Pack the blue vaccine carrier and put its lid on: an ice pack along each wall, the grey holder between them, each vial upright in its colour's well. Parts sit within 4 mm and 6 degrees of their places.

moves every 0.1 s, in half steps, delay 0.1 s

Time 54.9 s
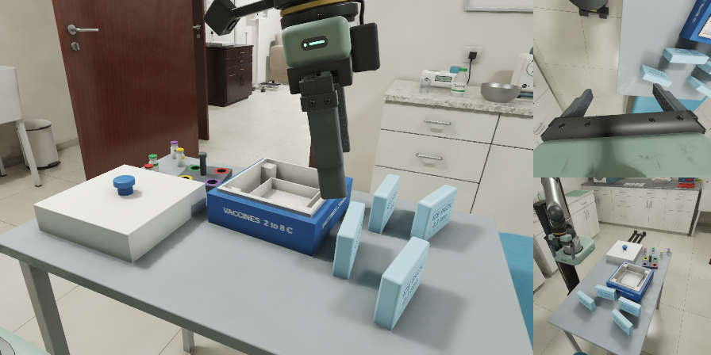C524 R514535328521597493524502597110e420450305

hold
R503502500501504502500
R506506505501512504495
R510512508502522506500
R512516511503528508491
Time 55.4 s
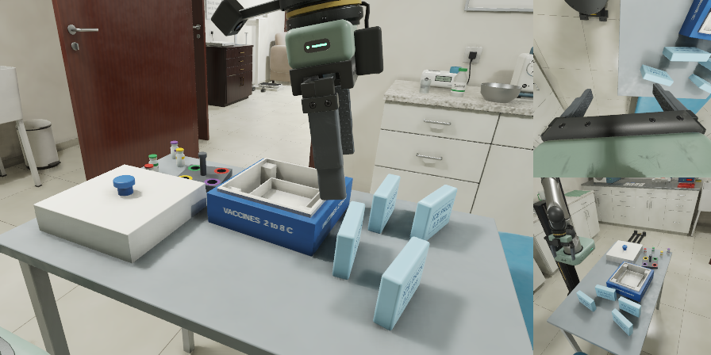C524 R515536329519598492530502595110e422450306

R515518511504532509500
R518518515505534511496
R518518515507534510500
R518518515506534508496
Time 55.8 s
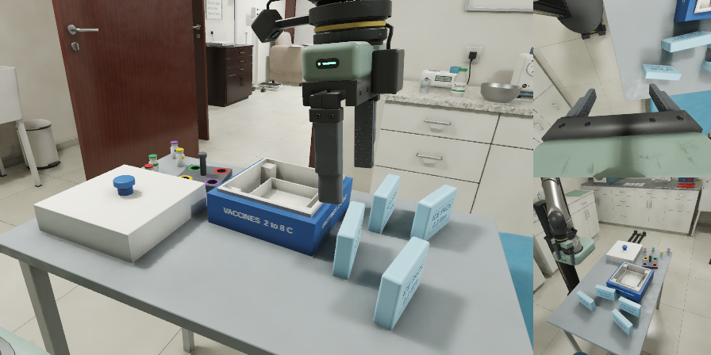C524 R519540332509599492553502585097e431451309

R518518515507534507500
R518518515509534509497
R518518515509534509500
R519518516509534506496
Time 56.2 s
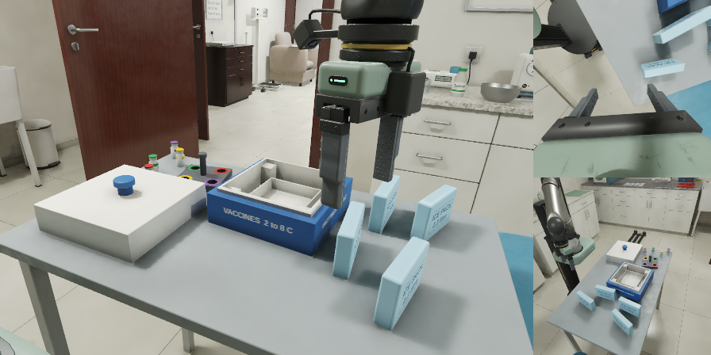C524 R523544335501600496574502568090e440453313

R519518516509534506500
R518518515509534506496
R519518516511534505500
R519516516512534504496
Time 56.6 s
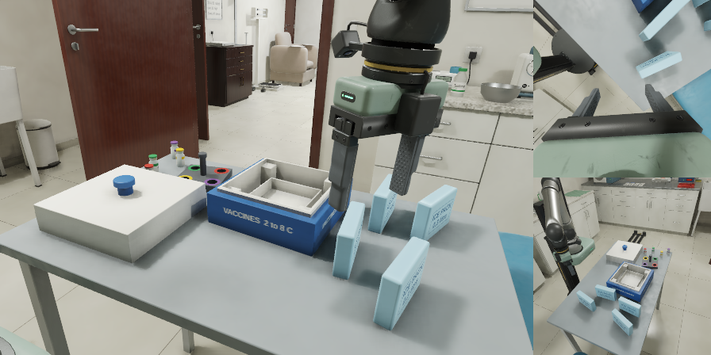C524 R527548339496600504589502546082e447456315

R521518517510534503500
R521518517510534503497
R520518518511534502500
R520516515513534501496
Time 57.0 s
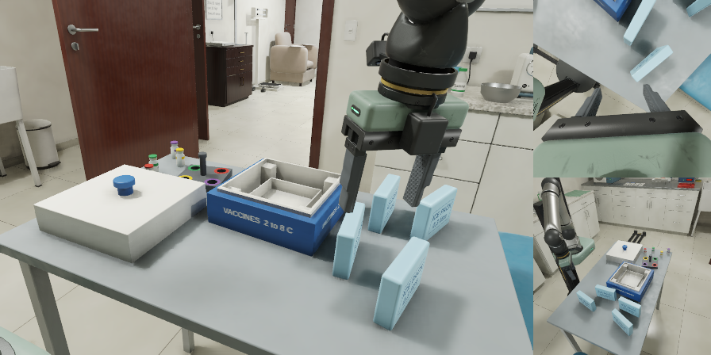C524 R532552342496599513598501521075e452458316

R520516515512534499500
R520518515512534499496
R521518517512534499500
R523516516512534499496
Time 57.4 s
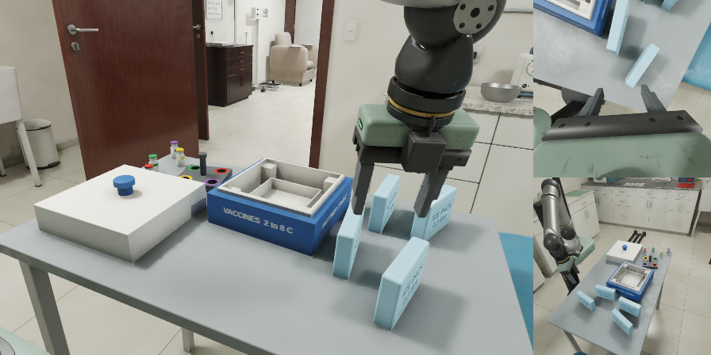C524 R536556346501597522600501494067e456459317

R523516516510534498500
R525518514509534496497
R523518516511534495500
R523520516511534495496
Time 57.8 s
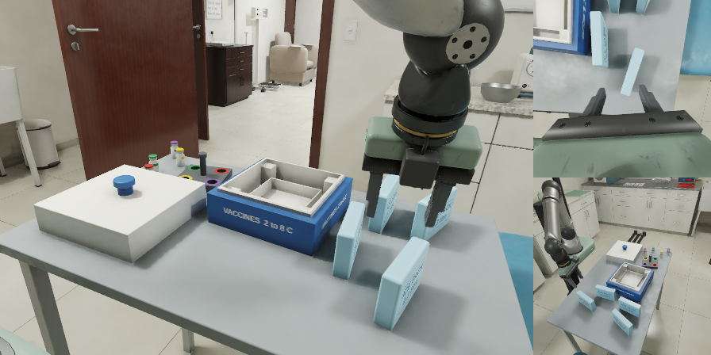C524 R542560350509595529595500468060e458461318

R524524513511534495500
R524532513510534493500
R520540511508528494500
R517548510507522495500
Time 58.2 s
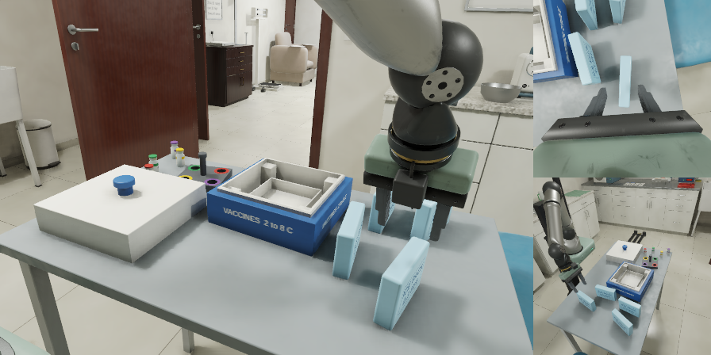C524 R547566352522592532583500444056e460462319

R511544505503514498500
R504530502502506499497
R500516503500502500497
R500508500
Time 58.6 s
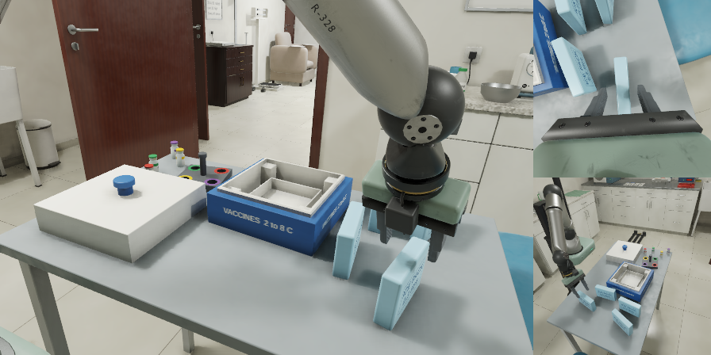C524 R549574354526591532578500437053e464464321

R500504500
hold
hold
R500502500
R501516502500500497500
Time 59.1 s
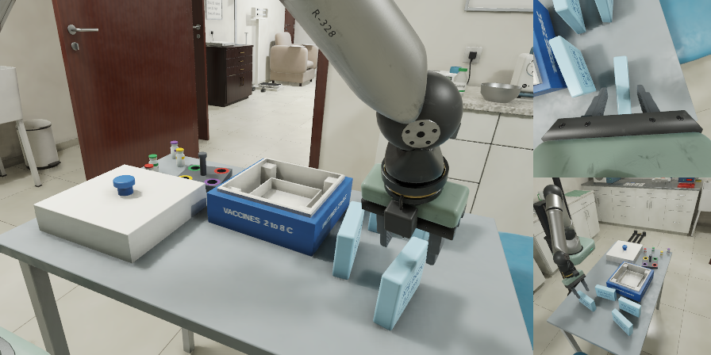C524 R549575354526591532578500437053e465465321

R504530502
R507530503
R505526507
R505516507
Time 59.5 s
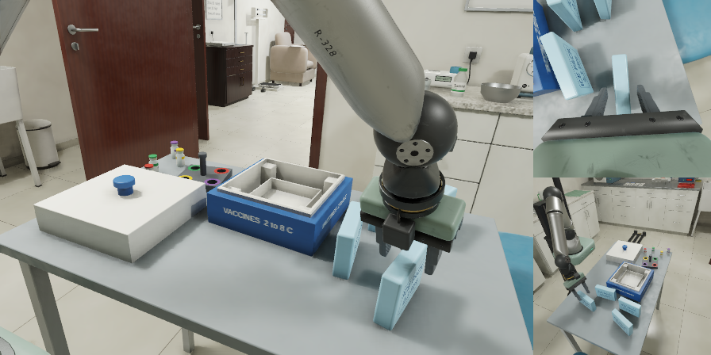C524 R550580354527591532578500437053e468467321

R502508503
R501504502
hold
hold
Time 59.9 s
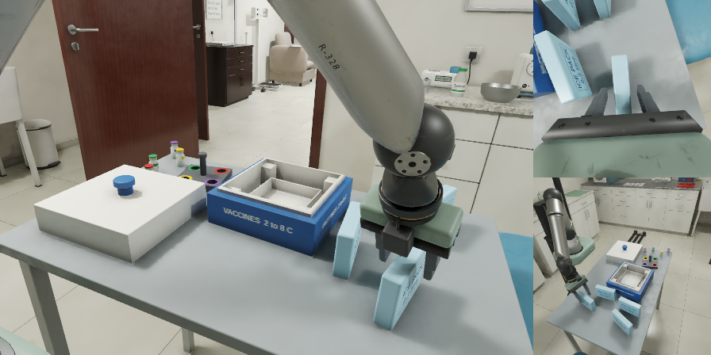C524 R550583355527591532578500437053e470468322

R500500500500500500460
R500500500500500500460
R500500500500500500460
hold
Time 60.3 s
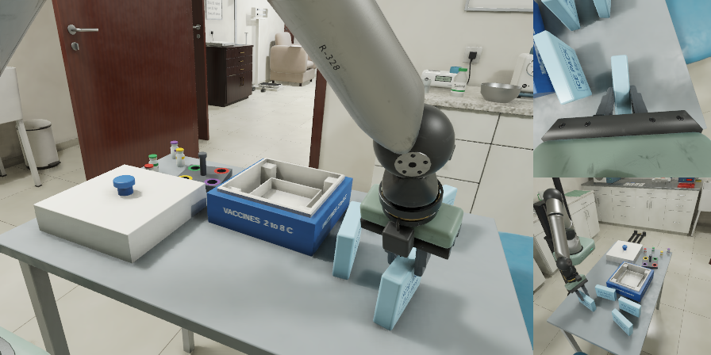C524 R550583355527591532578500437028e470468322

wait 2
R500478500
R498452501500502500500
R491426509500508500500
R483412517500514500500
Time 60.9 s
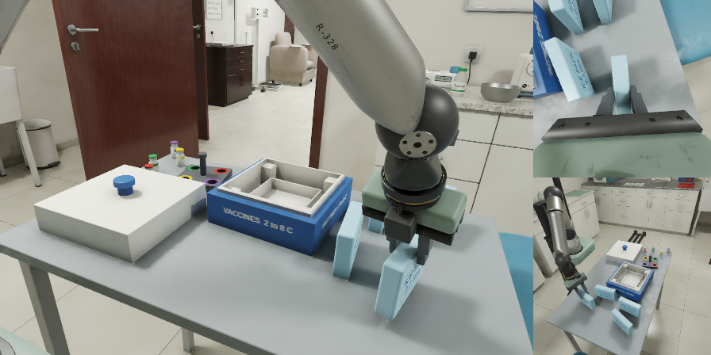C524 R550576355527591532577500436028e467466322

R472418530502522499500
R463436538502530499500
R458456544500534500500
R458472544500536500500
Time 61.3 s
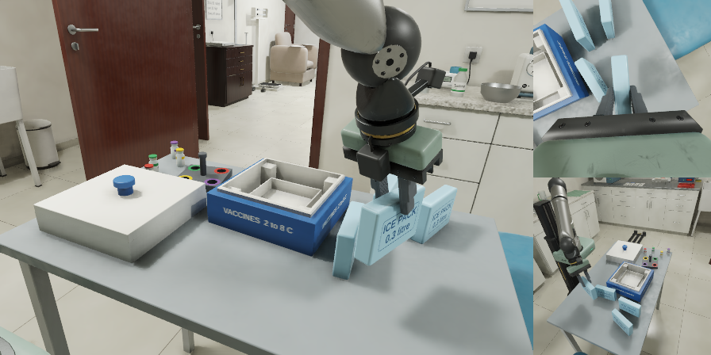C524 R543560362533591526563500422028e452459325

R457486543500536500500
R458492544500536500500
R455496544500536500500
R455496544500536500500
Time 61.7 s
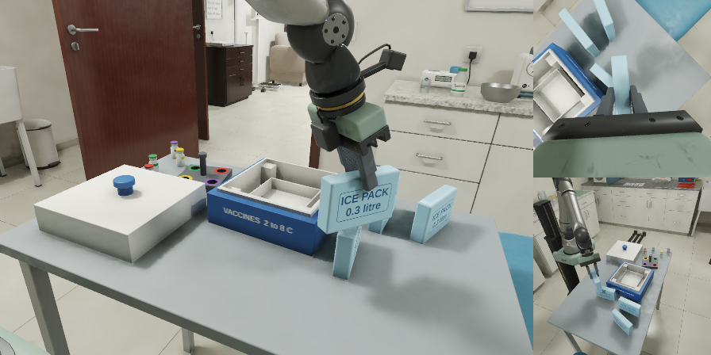C524 R533557372539591516539499408028e441457331

R457496543501536502500
R457498543503536500500
R455498544502536499500
R455496544500536500500
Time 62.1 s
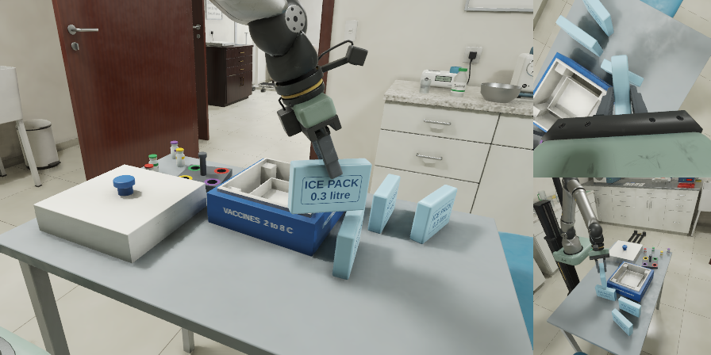C524 R523557382541591505512500401028e432458339

R455496544500536500500
R454498542500536500500
R452498543500536500500
R455498544500534500500
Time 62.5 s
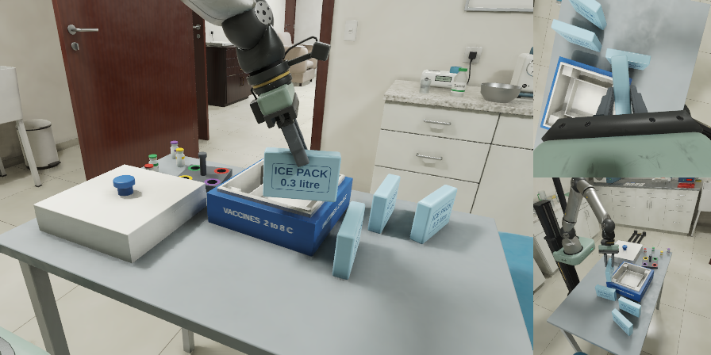C524 R513556391541591493484500401028e423461349

R457498543500534500500
R455498541500534500500e467528543
R461502535500528500500
R470510526500522500500
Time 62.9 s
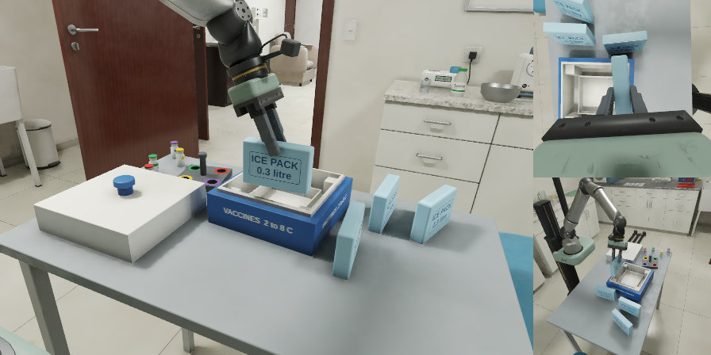C524 R503556401538591483459500409028e416467358

R484514516502514499500
R493514507
R498510501
R500506500
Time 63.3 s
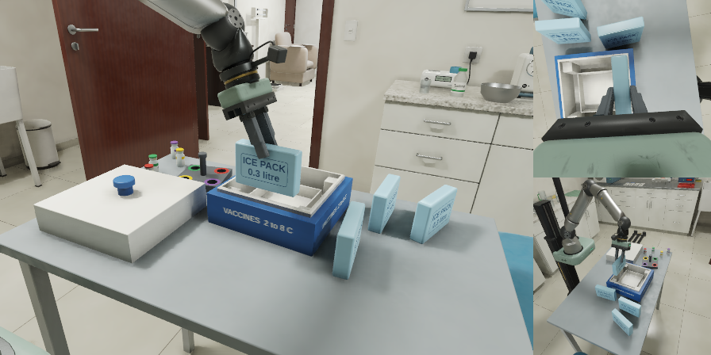C524 R500559404537591480452500412028e413471363

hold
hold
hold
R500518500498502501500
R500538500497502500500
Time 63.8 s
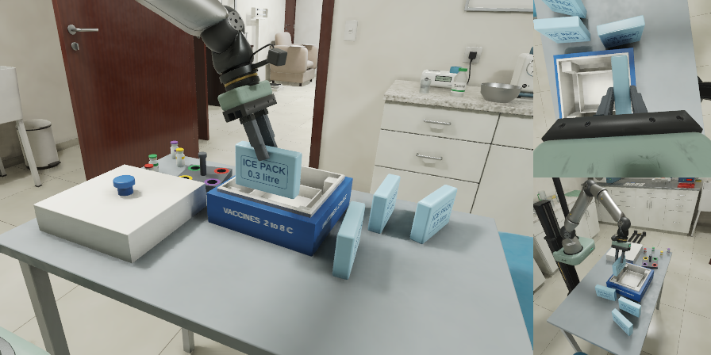C524 R500560404537591480452500412028e413471363

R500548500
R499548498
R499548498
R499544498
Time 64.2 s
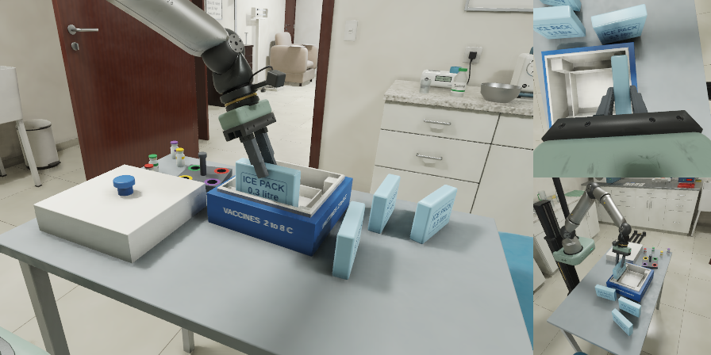C524 R500570404537591479451499413028e414475368

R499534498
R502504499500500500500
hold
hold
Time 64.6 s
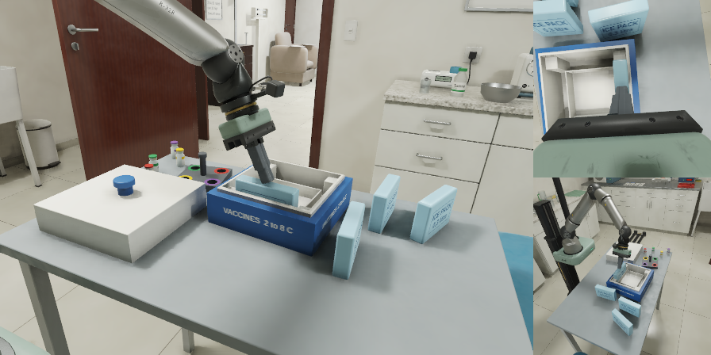C524 R500573403537590479451500413000e414476369

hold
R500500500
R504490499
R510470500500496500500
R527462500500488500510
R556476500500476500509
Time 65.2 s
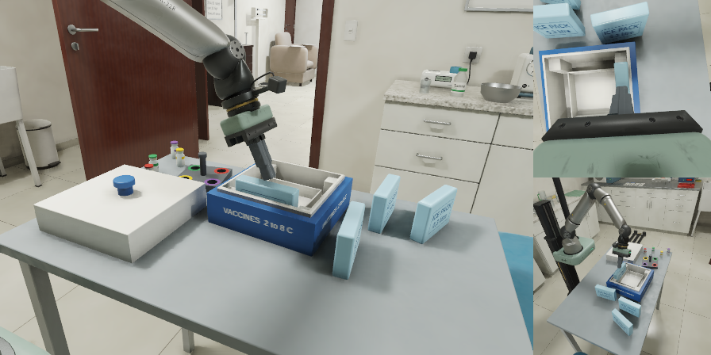C524 R501570403537590479452500412000e414475368

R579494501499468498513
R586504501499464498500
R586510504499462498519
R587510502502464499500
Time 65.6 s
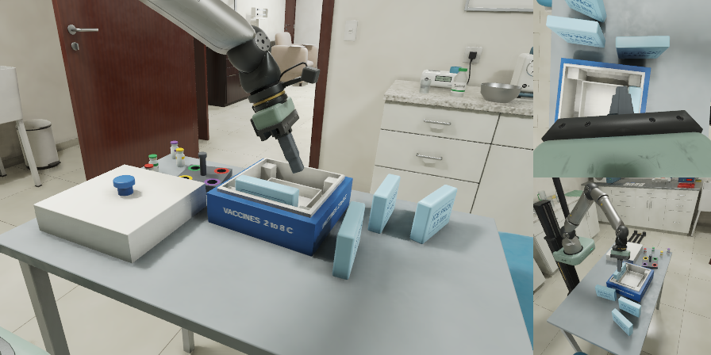C524 R517567404542590488473499404000e425474366

R584510502502464499517
R586510501500462497500
R584510502500462497507
R584508502502464499500
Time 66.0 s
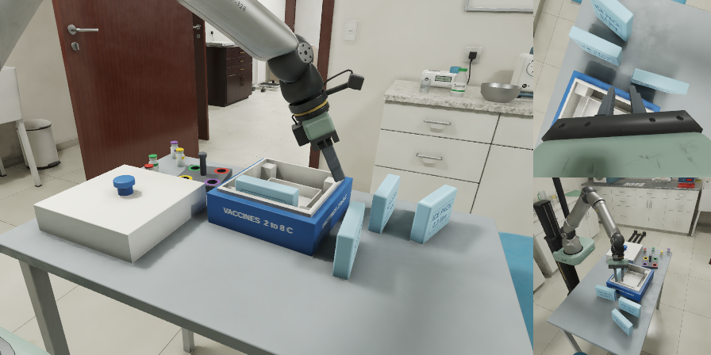C524 R536569404544590500502499400025e441475364

R584508502502464499506
R584510502502462499500
R583512503502462499506
R583510503502464499500
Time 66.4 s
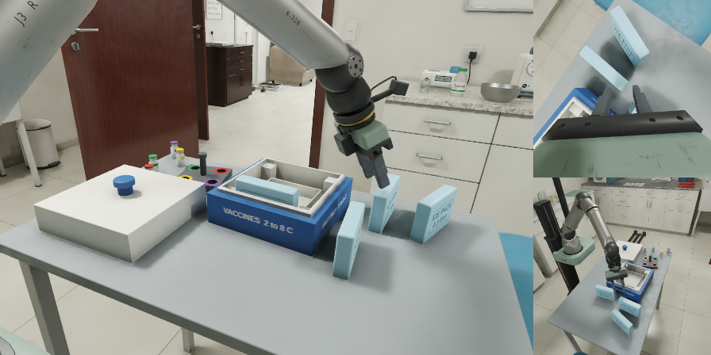C524 R555571404543589513530499405038e459479357

R580510503502464499506
R579510501503464500500
R572510501503468500503
R557508501502474499500
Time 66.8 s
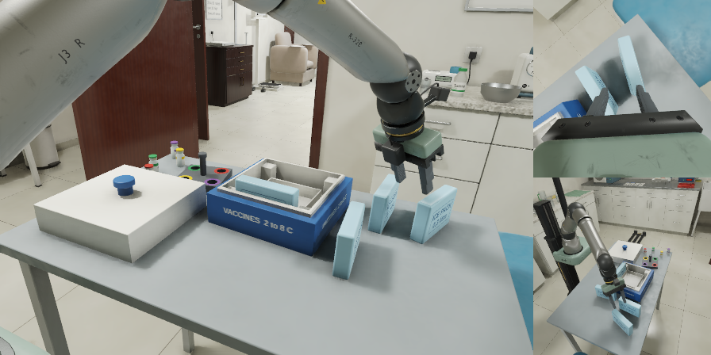C524 R573573405538589525555500416050e477487349

R538504502502482499500
R524504500502490499500
R513504501502494499500
hold
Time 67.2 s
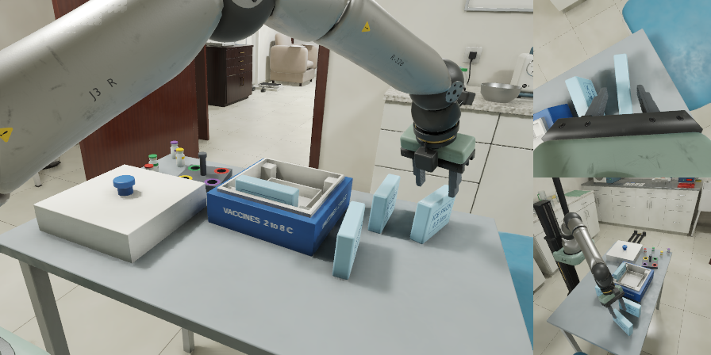C524 R583575405535589531567500425053e487496345

hold
R500500500
hold
R501508502
R505522507
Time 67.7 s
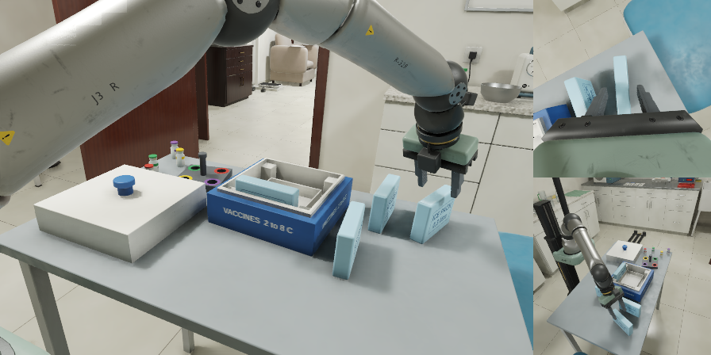C524 R583575405535588532568500426053e487496345

R509532509
R509530509
R507522507
R505512504
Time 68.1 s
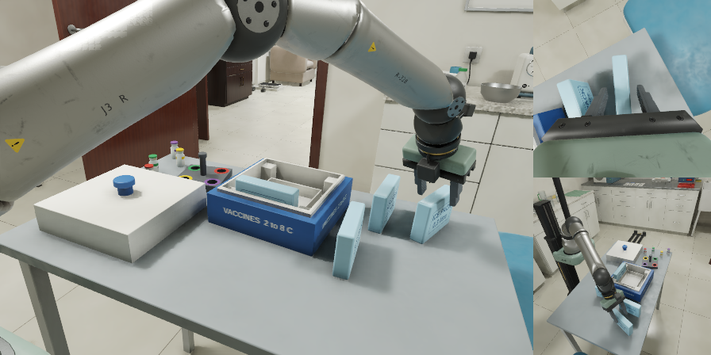C524 R585580406535588532567500426053e489501346

R501508502
R501502502
hold
hold
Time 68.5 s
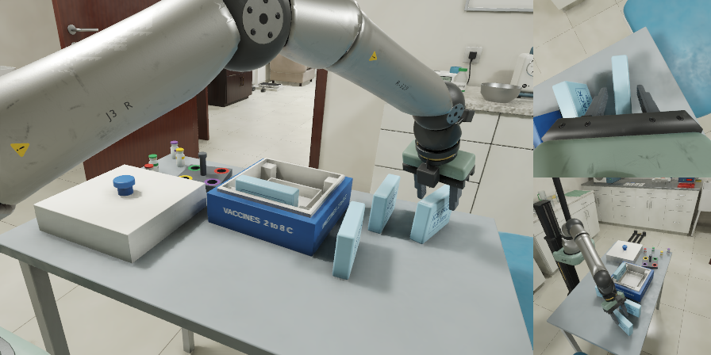C524 R585582407535588532567500426053e490502347

R500500500500498500460
R500500500500498500460
R500502500500500500460
R500502500500502500490
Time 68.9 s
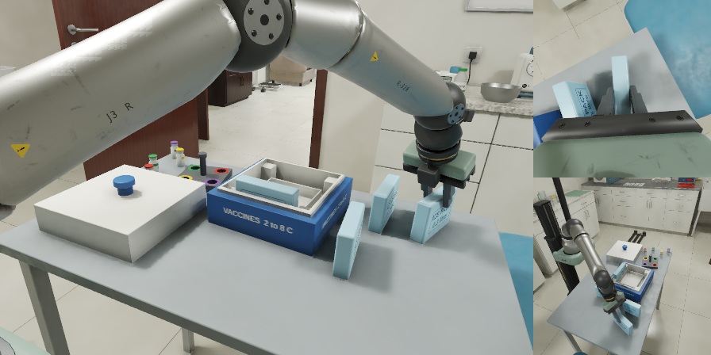C524 R586582407534588532568500427027e490502346

R500502500500500500490
R500502500500500500490
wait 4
R500478500
R500450500
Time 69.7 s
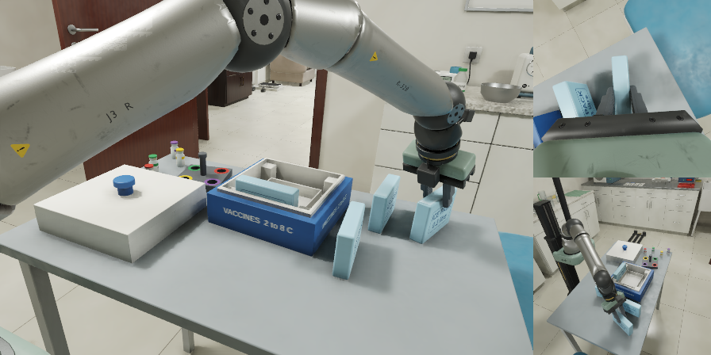C524 R586582407534588532568500427028e490502346

R495418503500504500500
R484406509500508500500
R467408519500518500500
R451422524500528500500
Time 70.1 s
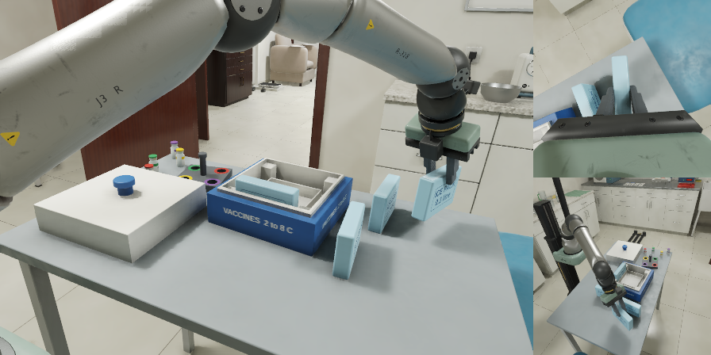C524 R584567408535588531565500424028e486496347

R440448530499534498500
R434468532500536497500
R434484532502536499500
R434494532500536500500
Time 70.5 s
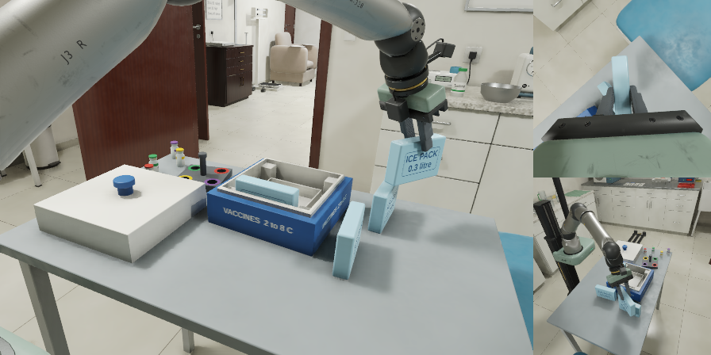C524 R571555414542588521545500411028e472486354

R434500532498536501500
R433500533500536500500
R434500532500536500500
R433502533500536500500
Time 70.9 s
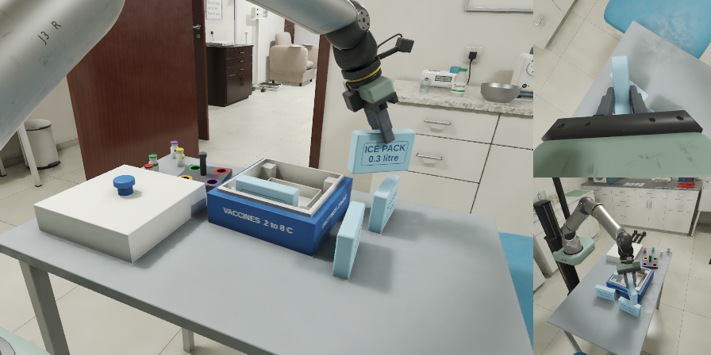C524 R557555421546588509518500402028e458484364

R433502533500536500500
R431500531500536500500
R431502531500536500500
R433500533500536500500
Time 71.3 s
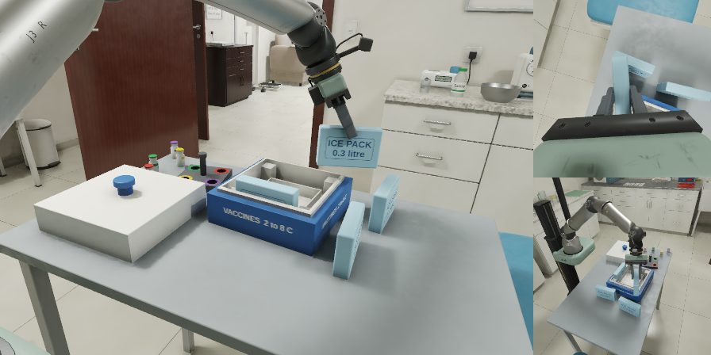C524 R542555428547588495490500401028e447487372

R433502533500536500500
R434502532500536500500
R442506526500530500500
R455510519500524500500
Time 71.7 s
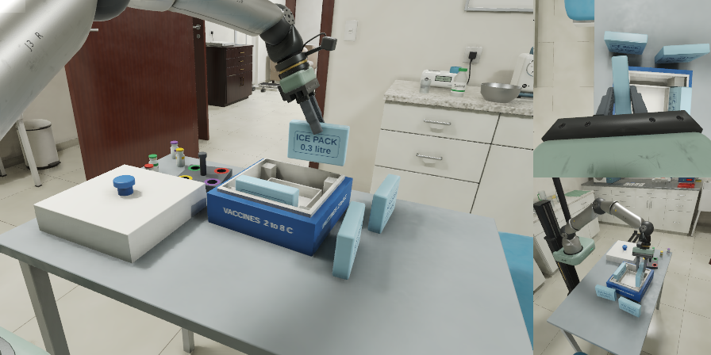C524 R526556436543588482462500407028e440493380

R474514511500514500500
R489518505
R498512501500502500500
R498504501
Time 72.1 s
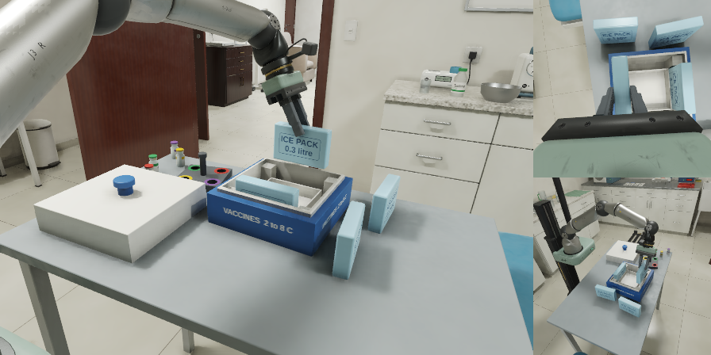C524 R520559438541588477452500412028e438496383

R500500500
hold
hold
R500518500500498497500
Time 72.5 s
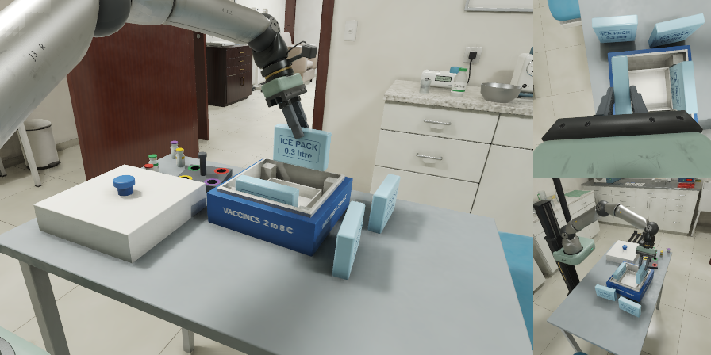C524 R520560439541588477451500413028e438497383

R500538500
R498546501
R500548500
R500548500
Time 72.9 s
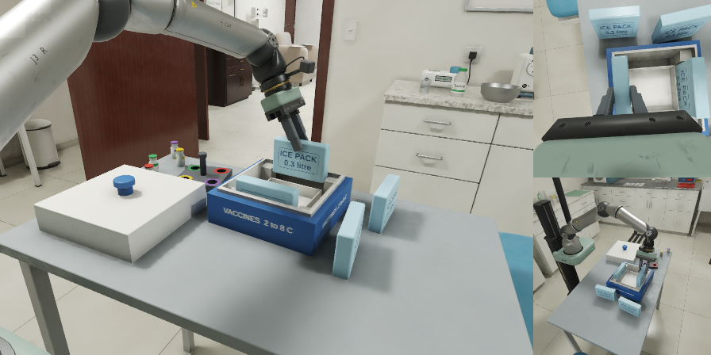C524 R520568439542588478452501412028e437498384

R500544500
R500530500
R500516500
R500508500
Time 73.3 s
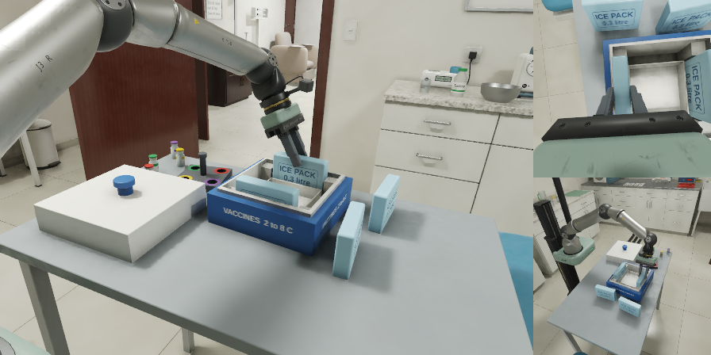C524 R520577439542588478452501412028e437502386

hold
hold
R499502498499500498516
hold
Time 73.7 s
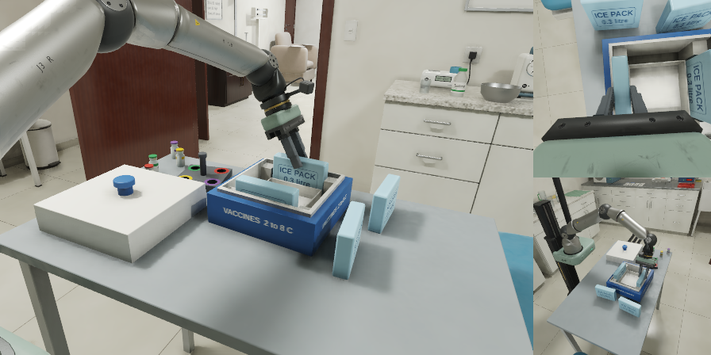C524 R520577439542588478452501412028e437502386

R500502500
hold
R502488499500498500500
R503466498500496500500
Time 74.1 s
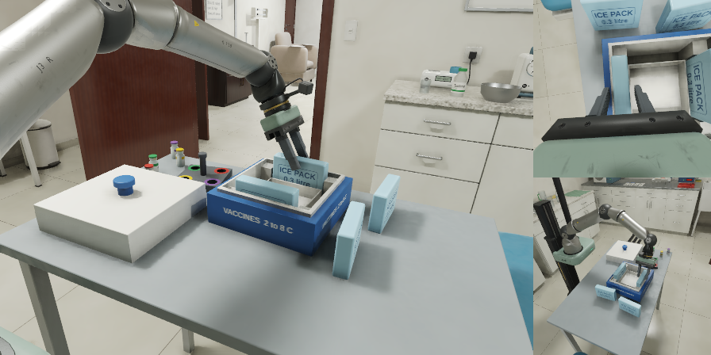C524 R520578439542588477452500412044e437503387

R513454494500488500500
R525456487500476500500
R535470483500468500503
R536486482500464500500
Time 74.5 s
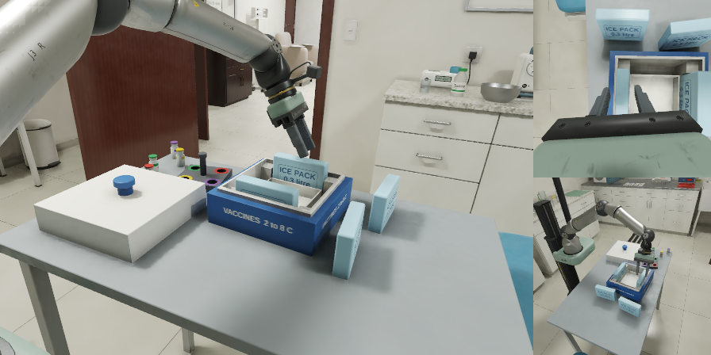C524 R524569436545588484465501407044e437496383

R536496482500464500500
R536500482501464502500
R536502482498464501500
R538504481498464501500
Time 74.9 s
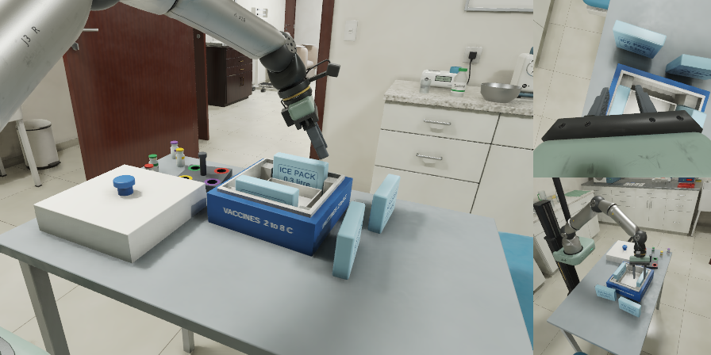C524 R532568432547588497492500400047e441489376

R536504482500464500503
R535502480500464500500
R533502481500464500500
R535502483501464502500
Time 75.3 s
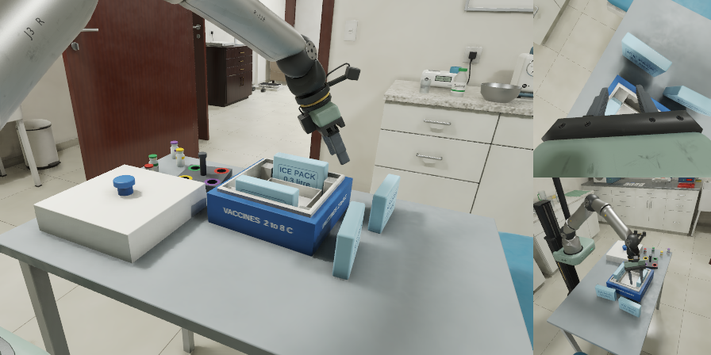C524 R540569428546588509520499402050e448484369

R535504480501464502500
R535502480500464500500
R533504481500464500500
R533504481500464500500
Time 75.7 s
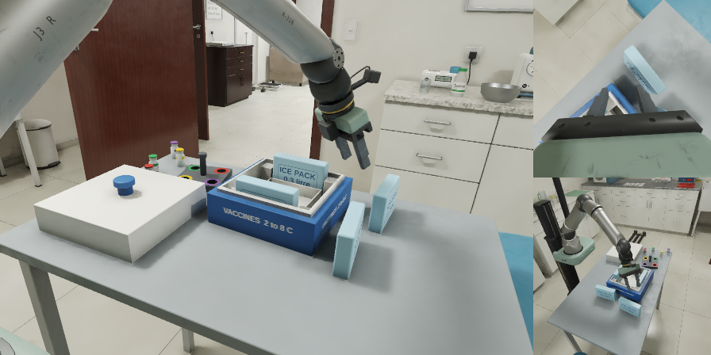C524 R548569424542588522547500412050e458481360

R534502479498464501503
R532502480498464501500
R532504480501464502500
R532504480501466502500
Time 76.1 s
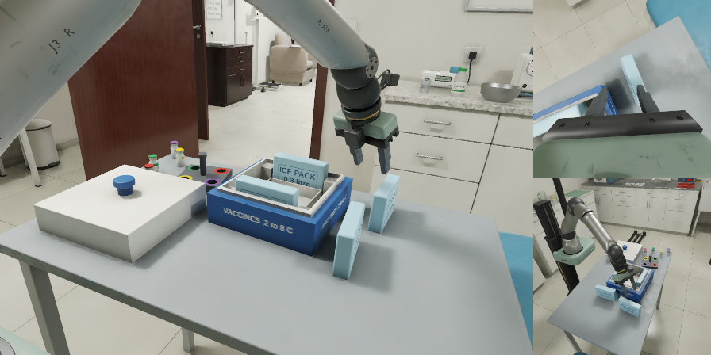C524 R555570420534589532569499428053e470481350

R531506481500468500500
R524510486500472500500
R518514490500480500500
R509516496500490500500
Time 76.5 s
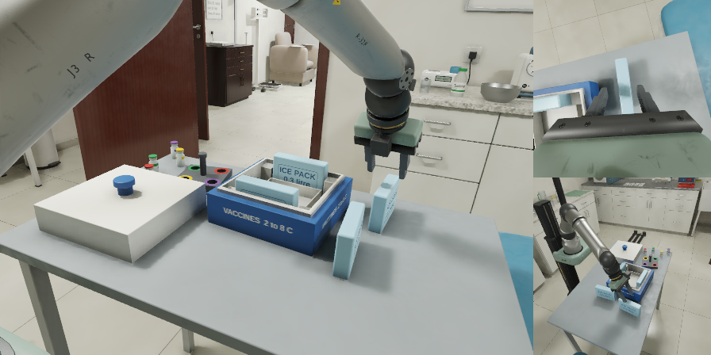C524 R561572416525589538584499446053e480485341

R503514498500496500500
R502510499
hold
hold
